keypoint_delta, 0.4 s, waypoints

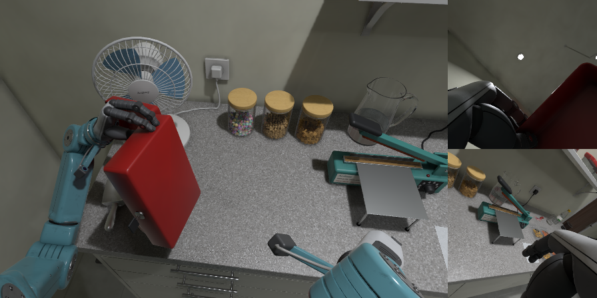R 185 449 129, 0 100 0, 79 0 61, 96, tips 15 -12 123, 21 106 124, 4 106 125. L -145 402 389, 97 2 -26, -4 100 -8, 0, tips 15 -37 124, 21 -49 123, 3 -49 123. Camera 762, -1 77 64, 100 1 0

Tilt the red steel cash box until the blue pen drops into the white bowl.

R500500499501500500500500500 L474516495502447509493448511t503465482i499513493m501509495
